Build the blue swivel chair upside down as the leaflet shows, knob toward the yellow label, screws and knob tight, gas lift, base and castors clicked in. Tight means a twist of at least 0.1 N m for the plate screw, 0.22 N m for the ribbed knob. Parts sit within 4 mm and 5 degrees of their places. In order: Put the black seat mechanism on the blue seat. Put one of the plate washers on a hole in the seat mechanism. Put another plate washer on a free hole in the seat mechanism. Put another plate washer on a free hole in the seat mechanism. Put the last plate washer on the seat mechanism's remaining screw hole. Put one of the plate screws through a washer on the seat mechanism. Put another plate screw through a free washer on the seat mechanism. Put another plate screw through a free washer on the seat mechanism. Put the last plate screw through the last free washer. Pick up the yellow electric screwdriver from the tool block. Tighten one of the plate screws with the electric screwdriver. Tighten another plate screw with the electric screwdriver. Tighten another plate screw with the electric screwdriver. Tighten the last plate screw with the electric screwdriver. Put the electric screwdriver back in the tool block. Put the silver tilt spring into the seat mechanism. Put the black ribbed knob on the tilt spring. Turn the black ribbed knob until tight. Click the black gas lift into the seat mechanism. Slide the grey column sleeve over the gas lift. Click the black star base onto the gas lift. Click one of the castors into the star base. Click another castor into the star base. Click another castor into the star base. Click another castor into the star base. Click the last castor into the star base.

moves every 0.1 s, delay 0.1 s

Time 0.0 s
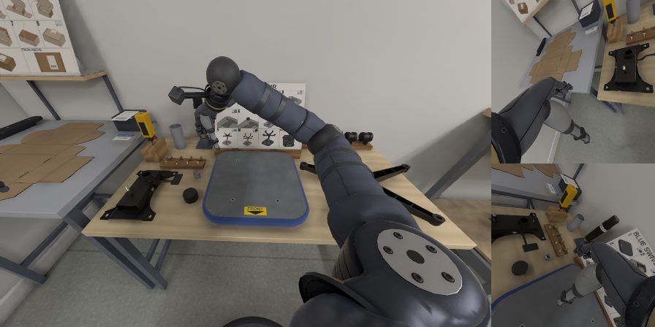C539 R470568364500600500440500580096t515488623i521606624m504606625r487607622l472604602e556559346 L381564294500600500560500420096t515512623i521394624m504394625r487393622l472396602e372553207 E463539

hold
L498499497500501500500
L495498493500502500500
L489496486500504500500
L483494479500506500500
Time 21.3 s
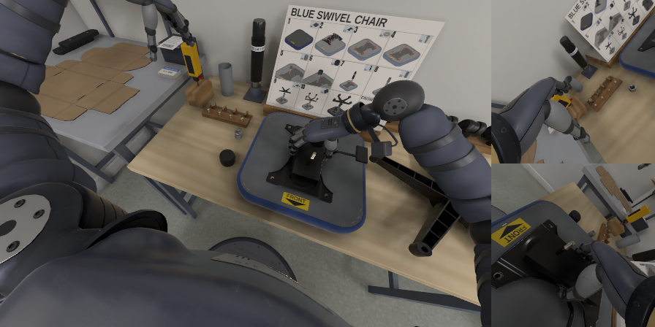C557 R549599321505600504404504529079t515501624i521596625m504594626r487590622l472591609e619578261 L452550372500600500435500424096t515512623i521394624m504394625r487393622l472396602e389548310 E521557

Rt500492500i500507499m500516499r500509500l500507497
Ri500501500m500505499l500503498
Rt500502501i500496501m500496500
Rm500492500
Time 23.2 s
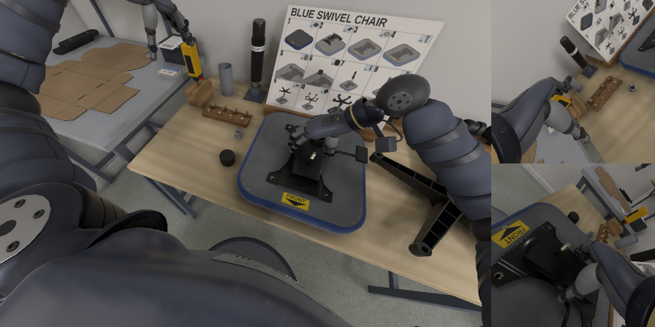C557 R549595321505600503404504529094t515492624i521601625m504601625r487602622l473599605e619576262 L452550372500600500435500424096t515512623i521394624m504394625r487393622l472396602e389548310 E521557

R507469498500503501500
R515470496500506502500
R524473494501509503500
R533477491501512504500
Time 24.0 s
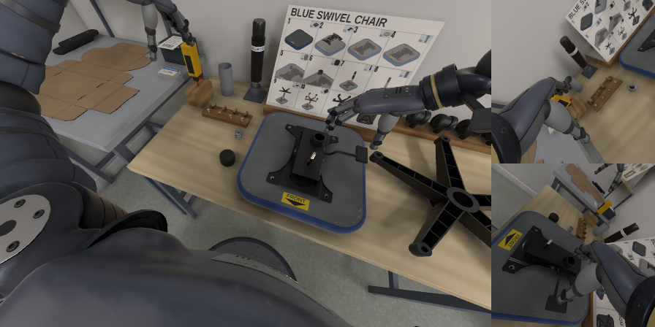C557 R567574317497600506415495553094t515492624i521601625m504601625r487602622l473599605e629568249 L452550372500600500435500424096t515512623i521394624m504394625r487393622l472396602e389548310 E521557

R537485491502518504500
R536486491503517504500
R537486491504517504500
R538486491504517504500
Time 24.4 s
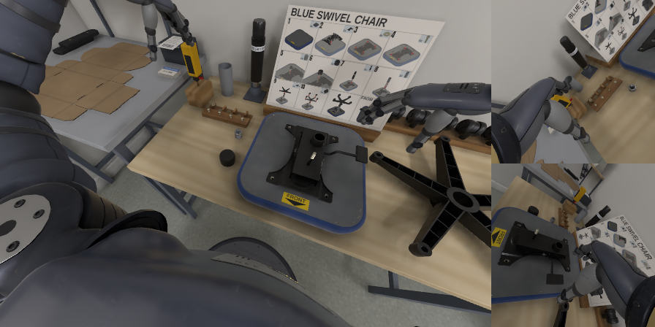C557 R584567313493599511433487573094t515492624i521601625m504601625r487602622l473599605e636564232 L452550372500600500435500424096t515512623i521394624m504394625r487393622l472396602e389548310 E521557

R539486491504518503500
R540486491504518503500
R541486491504517503500
R541486492504517502500
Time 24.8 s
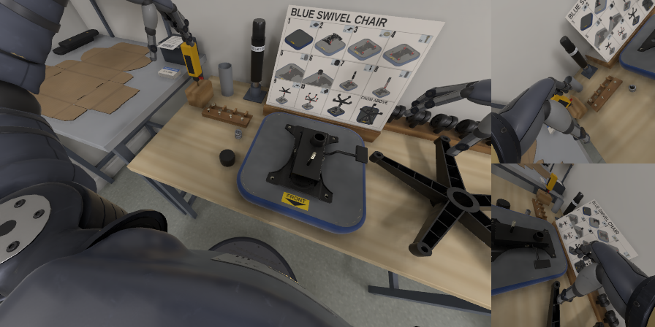C557 R601561310492598520455479587094t515492624i521601625m504601625r487602622l473599605e638560216 L452550372500600500435500424096t515512623i521394624m504394625r487393622l472396602e389548310 E521557

R540486492504517502500
R539486492505518502500
R538486493505517501500
R533488494504515500500
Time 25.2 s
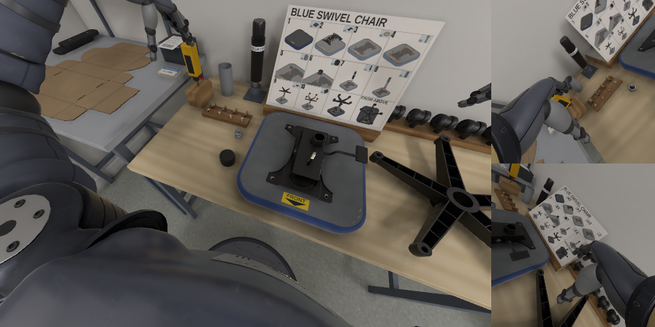C557 R618555306494596528480471594094t515492624i521601625m504601625r487602622l473599605e637555202 L452550372500600500435500424096t515512623i521394624m504394625r487393622l472396602e389548310 E521557

R527489495504513500500
R520492496503510500500
R513495497502506500500
R506498499
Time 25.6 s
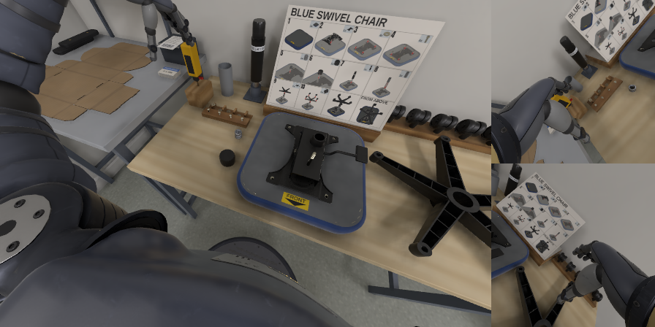C557 R631550305500594534499466594094t515492624i521601625m504601625r487602622l473599605e636551196 L452550372500600500435500424096t515512623i521394624m504394625r487393622l472396602e389548310 E521557

R501499500500501500500
hold
hold
R500500500
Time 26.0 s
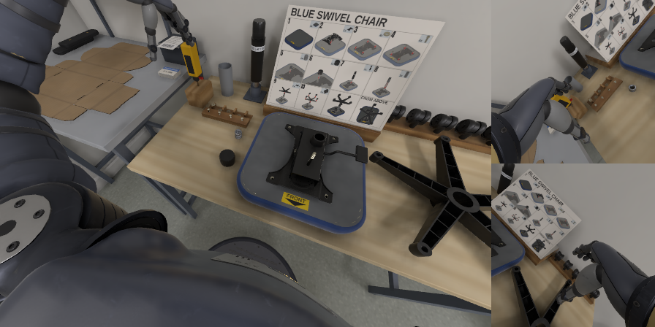C557 R632549304501594535501465594094t515492624i521601625m504601625r487602622l473599605e636551195 L452550372500600500435500424096t515512623i521394624m504394625r487393622l472396602e389548310 E521557

Li499500500m500507500r500502500
Li497500500m500533494r500520501l501508504
Li495500500m501555473r501551487l503537506
Lm502550457r502562457l507561486
Li497500500m502526462r502540448l506552460
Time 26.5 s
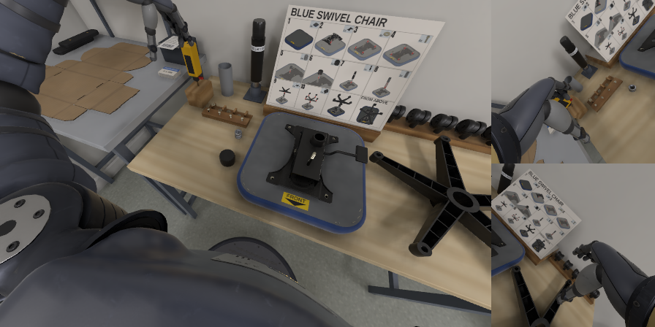C557 R632549304501594535501465594094t515492624i521601625m504601625r487602622l473599605e636551195 L452550372500600500435500424084t515512623i518395624m504430617r488419621l473410608e389548310 E521557

Lm501508479r502514464l504525456
Lr501501485l500503475
Lm500500495r500500495l500500492
Lt500496501i500508501m500500496r500499497l500500495
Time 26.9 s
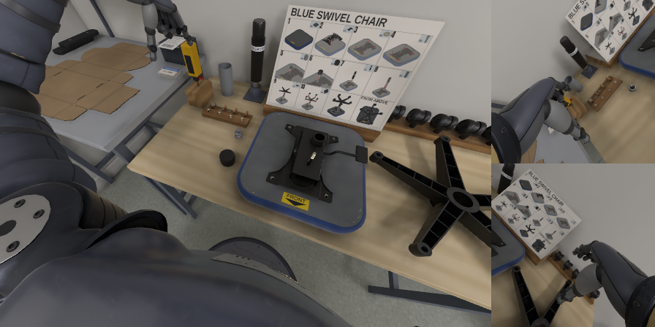C557 R632549304501594535501465594094t515492624i521601625m504601625r487602622l473599605e636551195 L452550372500600500435500424071t515512623i515395624m506457578r490460569l479461565e389548310 E521557

L501502501500501500500t500488501i500516500
L503505503501503501500t500487501i500515497r500500499
L505510506501505501500t500488498i500514488
L506515509501506501500t500490493i501512484
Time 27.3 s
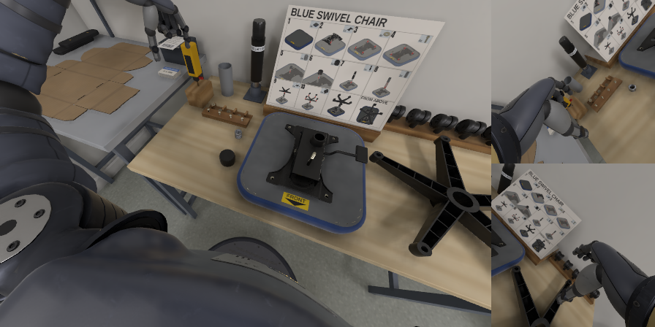C557 R632549304501594535501465594094t515492624i521601625m504601625r487602622l473599605e636551195 L452551373499600500434500425053t515502624i515410624m506457575r490460566l478461560e390548310 E521557

L507521511502508502500t500488485i501510487
L509524513503510502500t500490485i501510494
L510528515503512502500t501489489i501510499
L510531516503513502500t501489495i500505500
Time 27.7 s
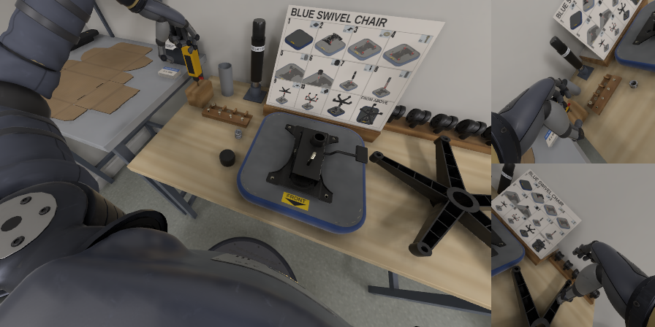C557 R632549304501594535501465594094t515492624i521601625m504601625r487602622l473599605e636551195 L455559378497600503425500434030t516486611i516426608m506457574r490460566l478461560e391551312 E521557

L510532516503513502500t501490498i500504500
L510532515504513502500t500499499i501503499
L509532515504513502500t500494498i502510496m500500497r500500498l501499498
L509532515504513502500t500501500i500501500m500499500r500499500l501500500
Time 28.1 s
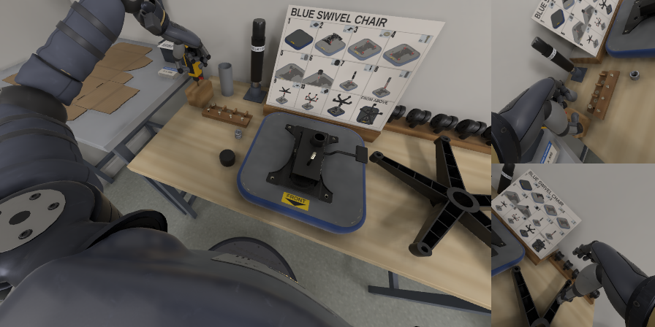C557 R632549304501594535501465594094t515492624i521601625m504601625r487602622l473599605e636551195 L460573385495600509414500450016t517476606i517433608m506457574r490460566l478461560e394556315 E521557

L509533515504513502500t500498501i499498501m500500501r500500501
L509534514504513501500t501500501r500500501l500500501
L508533513504512501500e508509505
L506533512504512501500
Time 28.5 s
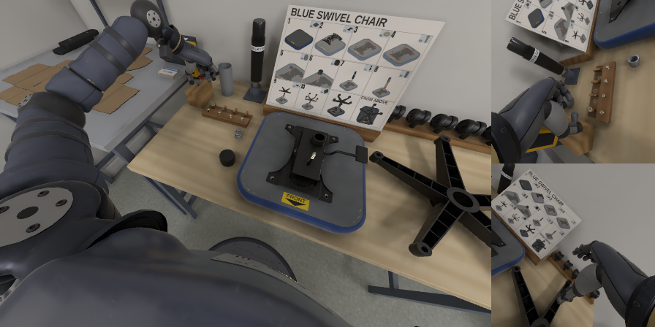C557 R632549304501594535501465594094t515492624i521601625m504601625r487602622l473599605e636551195 L463587392495599515405500468013t517474606i517434607m506457574r490460566l479461560e398561318 E521557

L505530510504511500500
L505528508503508500500
L503522506502506500500
L502517504501505500500
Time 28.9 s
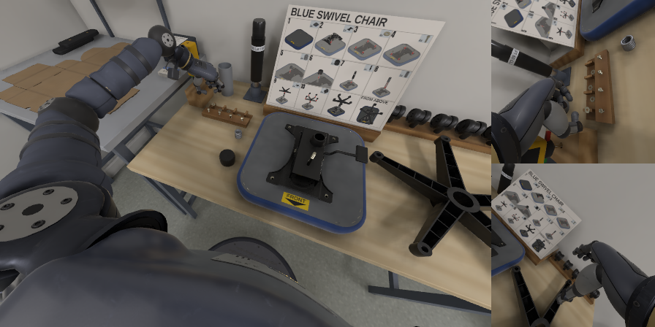C557 R632549304501594535501465594094t515492624i521601625m504601625r487602622l473599605e636551195 L466600396497598521401500483013t517474606i517433607m506457574r490460566l479461560e402565320 E521557

L501511502
L501507501501501500500
hold
hold
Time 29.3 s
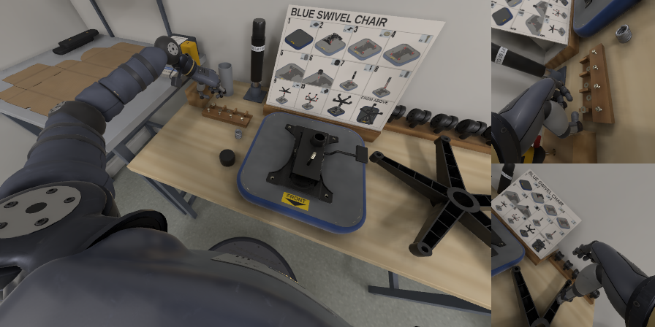C557 R632549304501594535501465594094t515492624i521601625m504601625r487602622l473599605e636551195 L467606398498597522401500488013t517474606i517433607m506457574r490460566l479461560e403568320 E521557

hold
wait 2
L499503500
L499507500
L499511500
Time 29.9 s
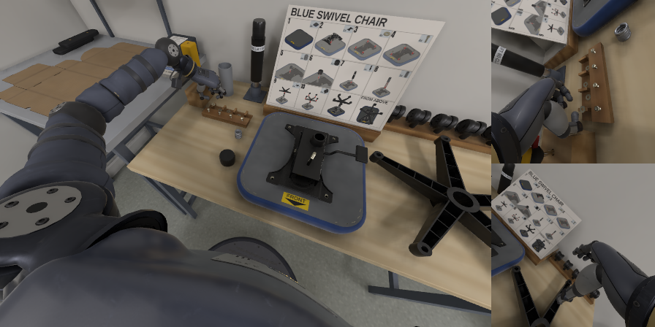C557 R632549304501594535501465594094t515492624i521601625m504601625r487602622l473599605e636551195 L466607398498597522401500488013t517474606i517433607m506457574r490460566l479461560e403568320 E521557

L499512500500500501500
L499512500
L500511500
L500508500
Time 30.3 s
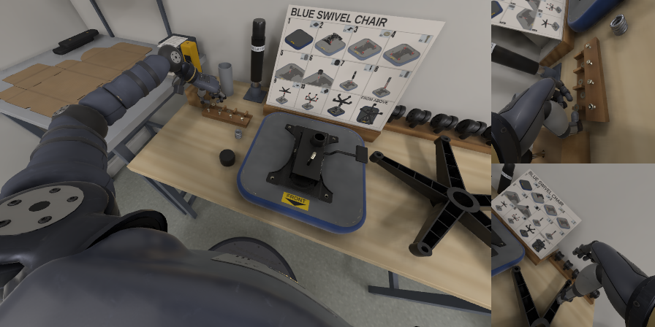C557 R632549304501594535501465594094t515492624i521601625m504601625r487602622l473599605e636551195 L466612398497597522401499488013t517474606i517433607m506457574r490460566l479461560e403570320 E521557

L500504500
hold
L500500500
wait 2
Lt500495500i501505500
hold
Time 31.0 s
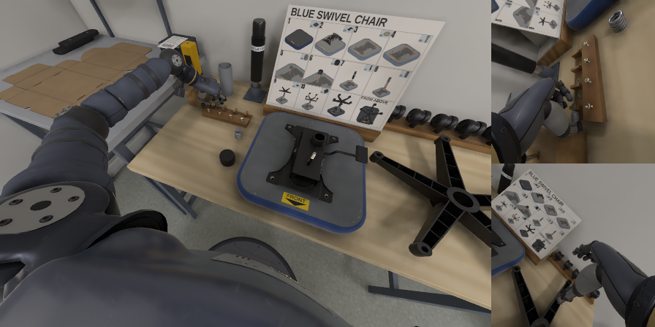C557 R632549304501594535501465594094t515492624i521601625m504601625r487602622l473599605e636551195 L466614398497597522401499488013t518473606i517434607m506457574r490460566l479461560e404571320 E521557

hold
Lt500498500i500505500
hold
Lt500498500i500505500
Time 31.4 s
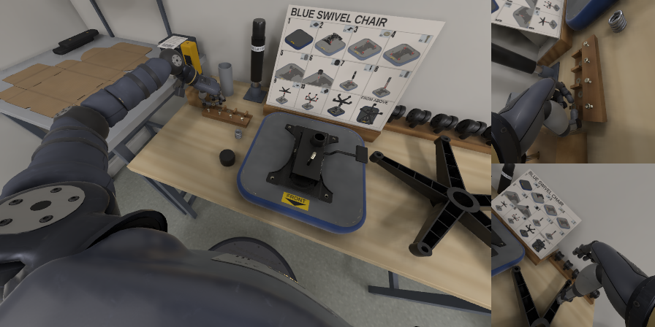C557 R632549304501594535501465594094t515492624i521601625m504601625r487602622l473599605e636551195 L466614398497597522401499488005t518468606i518440608m506457574r490460566l479461560e404571320 E521557

Lt500497500i501505500
Lt500498500i500501500
Lt500499499i500502499m500500499r500500499l500500499
Lt501497498i501504497m500500497r500500497l500500497
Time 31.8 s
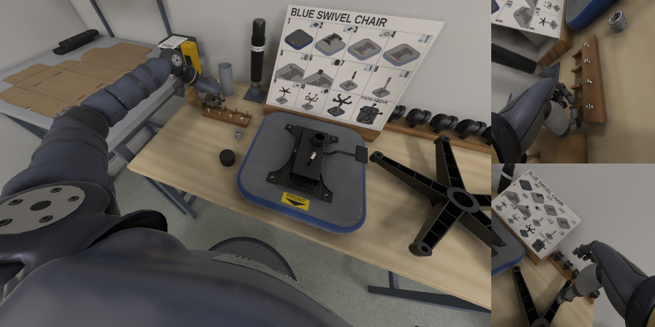C557 R632549304501594535501465594094t515492624i521601625m504601625r487602622l473599605e636551195 L466614398497597522401499488003t517467607i518442609m506457574r490460566l479461560e404570320 E521557

Ll501500497
Lt500496498i501505497m500500497r500500497
Lm500500497r500500497l501499498
Lm500500497l500500498
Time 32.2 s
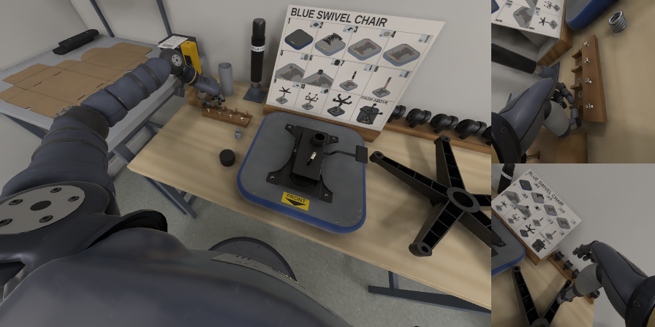C557 R632549304501594535501465594094t515492624i521601625m504601625r487602622l473599605e636551195 L466614398497597522401499488003t518467607i519442608m506457571r490460563l479461557e404570320 E521557

Lt500498499i501504499m500500497r500500497l500500498
L500500500r500499498l500499498
L500499500m500499499l500499499
L500497500i500504498r499499500l500499500
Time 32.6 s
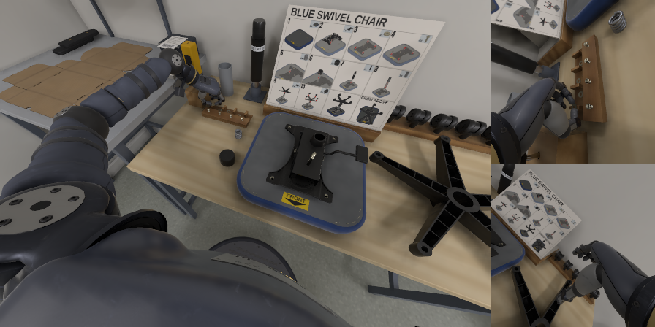C557 R632549304501594535501465594094t515492624i521601625m504601625r487602622l473599605e636551195 L466614398497597522401499488002t518467607i519442609m506457567r490459559l479460554e404570320 E521557

L500495500l500500501
L502492499500499500500
L506490497500497500500
L514489494500495500500
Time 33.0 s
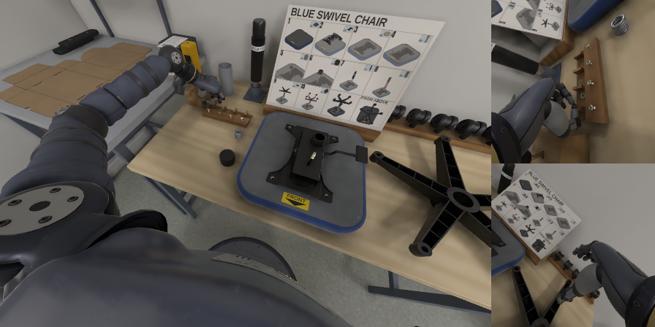C557 R632549304501594535501465594094t515492624i521601625m504601625r487602622l473599605e636551195 L467611397496597522401499487003t518467607i518442609m506456567r490459560l478460554e404570320 E521557

L524488491500493500500
L534485487500490500500e504494504
L541483483500487500500e508493507
L546483481500487499500e513495510
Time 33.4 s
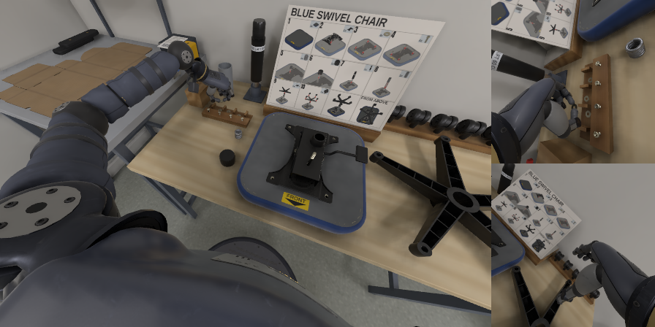C557 R632549304501594535501465594094t515492624i521601625m504601625r487602622l473599605e636551195 L478606393493597522403499474003t518467607i518442609m506456567r490459560l478460554e404568321 E521557

L548483480500488499500
L548482479500490500500m500500501
L548481478500493500500t500497498
L547481478500495500500i501505497m500500499l501500499
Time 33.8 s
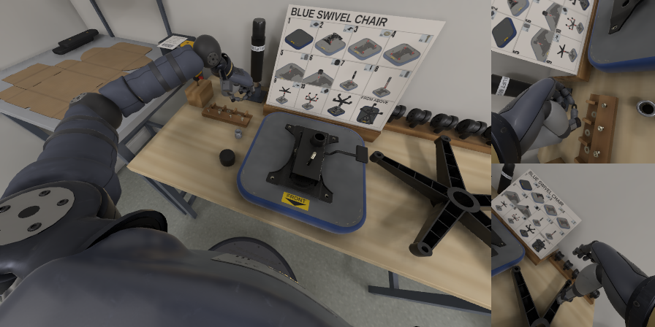C557 R632549304501594535501465594094t515492624i521601625m504601625r487602622l473599605e636551195 L499598384490597520409500459003t518467607i518442609m506456568r490459560l478460554e412566326 E521557

L546481478500496500500t500496498m500500498r500499499
L546482478500496500500r500499498
L547482477500496500500l500499499
L547483476500495500500e541489511
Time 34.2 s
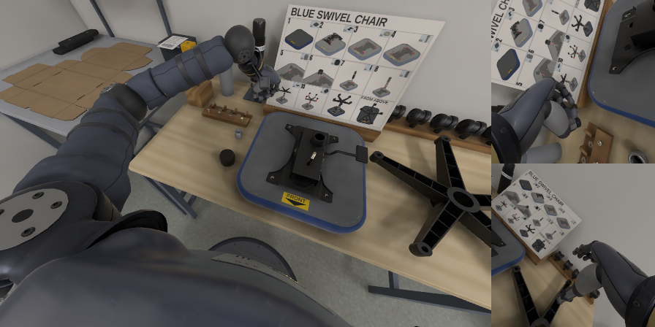C557 R632549304501594535501465594094t515492624i521601625m504601625r487602622l473599605e636551195 L519590375489597520412500453003t518467607i518442608m506456566r490458559l479459553e427565333 E521557

L547486475500493500500e544488509
L546489474500492500500
L546493473500490500500
L546494472500489499500
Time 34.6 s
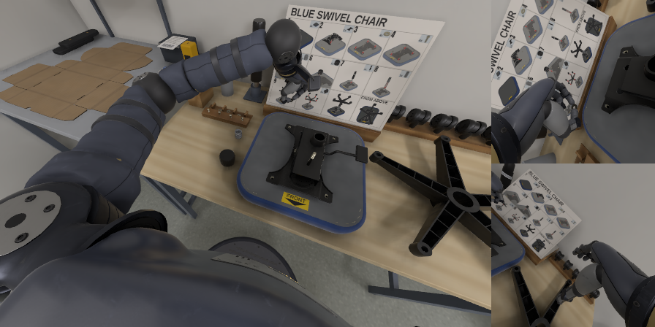C557 R632549304501594534501466594094t515492624i521601625m504601625r487602622l473599605e636551195 L540584364487597518418500443003t518467607i518442608m506456566r490458558l478459553e446560337 E521557

L547496471500488500500
L545498471501488500500
L543502472501489500500e552492488
L539510476500490500500e545497486
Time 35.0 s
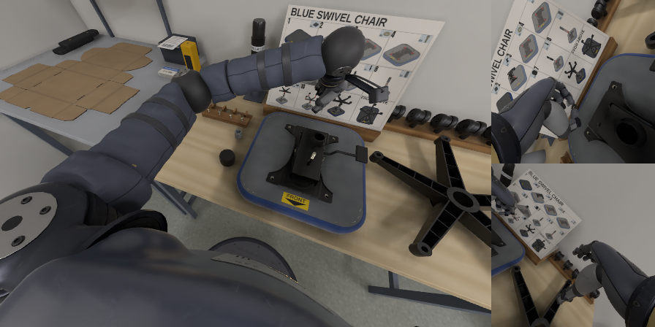C557 R632549304501594535501465594094t515492624i521601625m504601625r487602622l473599605e636551195 L559583351484597516429500430003t518467607i518442608m506456566r490458558l478459553e469558335 E521557

L533519480500492499500e536504486
L525526484500494499500e527506488
L517528489500496500500m500499499e515498493
L509525494l500500499e508494497
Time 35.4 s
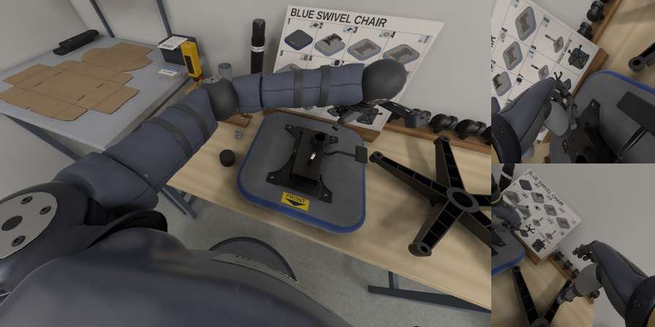C557 R632550304501594534501465594094t515492624i521601625m504601625r487602622l473599605e636551195 L573592343482597514438500422003t518467607i518442608m506456566r490458558l478459553e485558329 E521557

L504517498e503497499
L502509499500500499500e501498500
L500504499
hold
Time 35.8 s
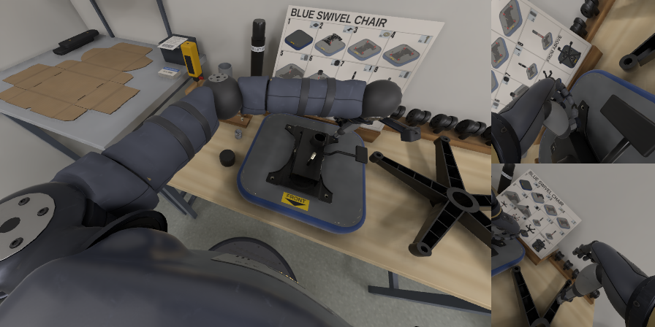C557 R632549304501594535501465594094t515492624i521601625m504601625r487602622l473599605e636550195 L575598342482597514438500421003t518467607i518442608m506455565r490458558l478459552e488556328 E521557

hold
hold
hold
L500503501
L500506502
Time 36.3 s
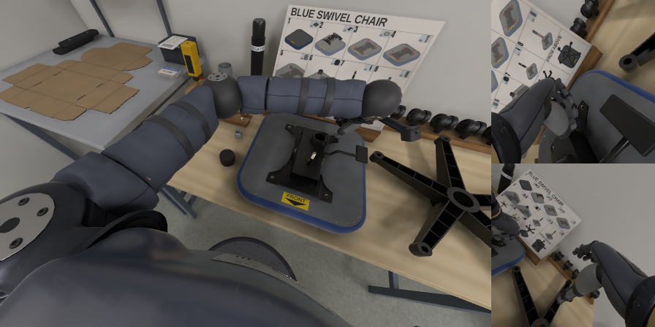C557 R632549304501594535501465594094t515492624i521601625m504601625r487602622l473599605e636551195 L575598342483598514438500421003t518467607i518442608m506455565r490458558l478459552e487556328 E521557

L500510502
L500513503
L500513502
L500510502
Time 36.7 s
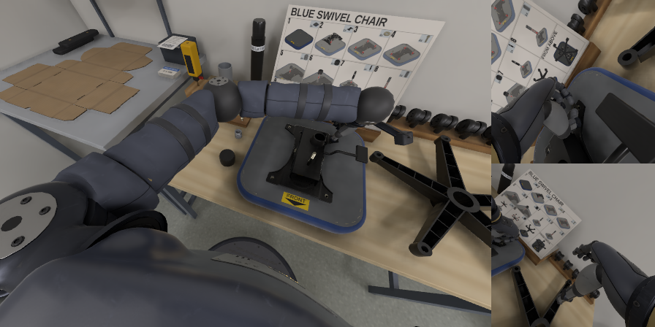C557 R632549304501594535501465594094t515492624i521601625m504601625r487602622l473599605e636551195 L575603343483597514438500421003t518467607i518442608m506455565r490458558l478459552e487558328 E521557

L500506501
L499503500
L499502499500500501500
L500502500
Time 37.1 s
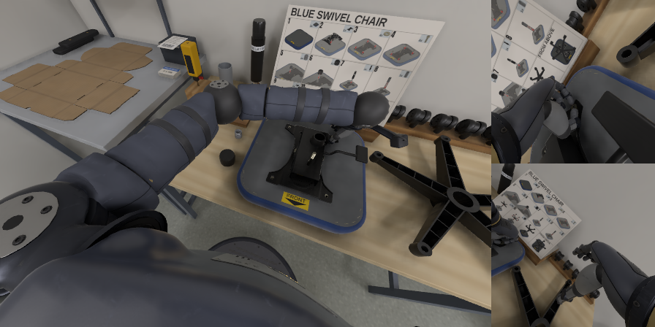C557 R632549304501594535501465594094t515492624i521601625m504601625r487602622l473599605e636551195 L575605344483598514438500421003t518467607i518442608m506455565r490458558l478459552e487560328 E521557

L500502500
hold
Lt500497498i501504498
Lt500499499i500501499
L500501500t500501500i500499500
Lt500503500i500498500
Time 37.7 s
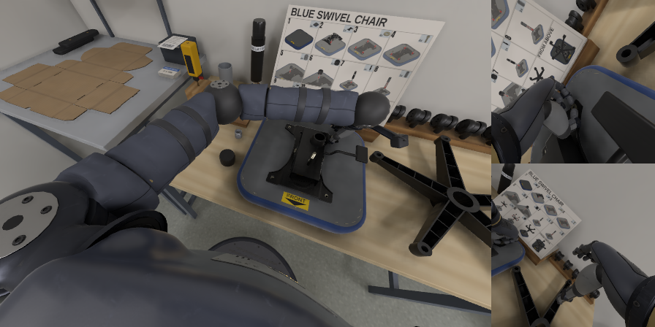C557 R632549304501594535501465594094t515492624i521601625m504601625r487602622l473599605e636551195 L575605344482597514438500421004t518467607i518442608m506455565r490458558l478459552e488560328 E521557

Lt500504500i499496500
Lt500504500
Li499496501
hold
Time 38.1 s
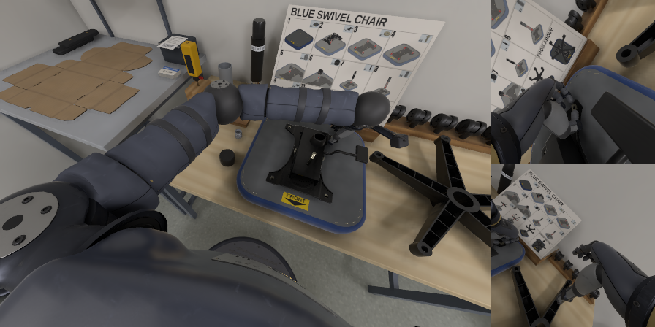C557 R632549304501594535501465594094t515492624i521601625m504601625r487602622l473599605e636551195 L575605344482597514438500421009t518472607i518439607m506455565r490458558l478459552e488560328 E521557

hold
Lt500499500i500498501
hold
hold
Li499498501
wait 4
L499496500
L499489500
L500480500m500501502r500500502l500500501e502484501
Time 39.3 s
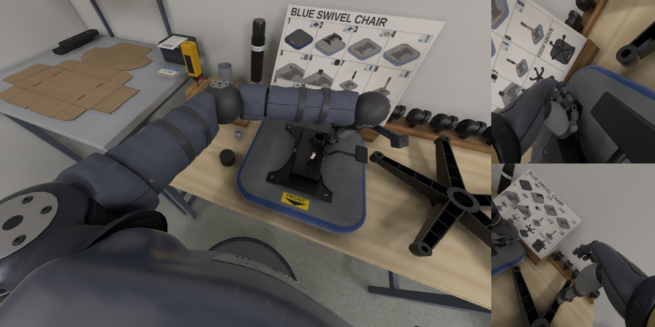C557 R632549304501594535501465594094t515492624i521601625m504601625r487602622l473599605e636551195 L575605344482597514438500421010t518471607i518436608m506455565r490458558l478459552e487560328 E521557

L500473500m500501505l501501504e500473502
L500470500t500499500i500500499m500501507r500503504l500501503e502473501
L500471500m500500506r500502504l501502505e500480500
L500478500m500500504e502483499
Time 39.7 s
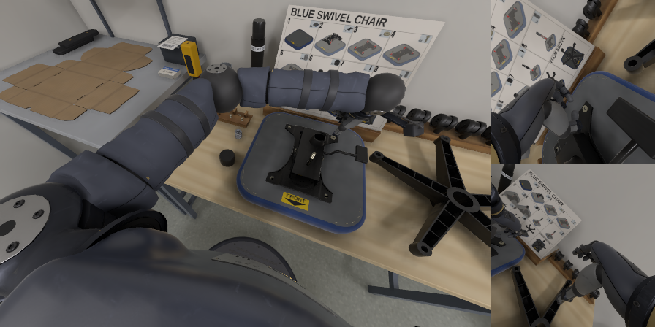C557 R632549304501594535501465594094t515492624i521601625m504601625r487602622l473599605e636551195 L575594344482597514438500421010t518471607i517435608m506456570r490459560l478460555e488551329 E521557

Re500500500 L500486500r500500502l501501503e500486499
L500493500r500500502
Lm500500501r500500502l500500501
hold
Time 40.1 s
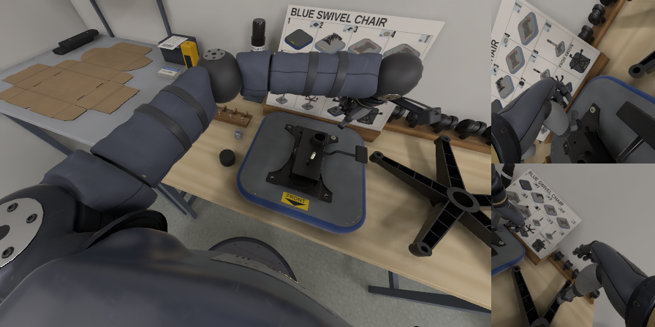C557 R632549304501594535501465594094t515492624i521601625m504601625r487602622l473599605e636550195 L575588344482597514438500421009t518470607i518435608m506456573r490460564l479461559e488545328 E521557

hold
Lt503498501i500497502m500500501
Lt524486502i498479509m499498517r500501505l501500501
Lt542469495i501450507m497474544r499491534l500501513
Lt542453482i506435492m497422544r494450554l493478540
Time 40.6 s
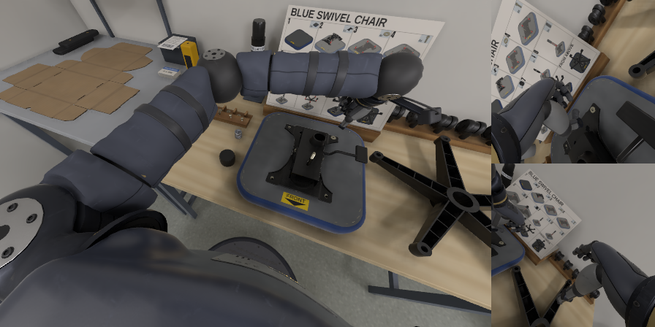C557 R632549304501594535501465594094t515492624i521601625m504601625r487602622l473599605e636550195 L575588344482597514438500421009t525467609i517429612m506457579r490461567l479461560e488545328 E521557

Lt521447470i508447480m499395507r493405531l482437538
Lt498455471i508473482r494407495l481419509
Lt489473480i505490491l486444488
Lt494491492i502501502m501494494l496483491
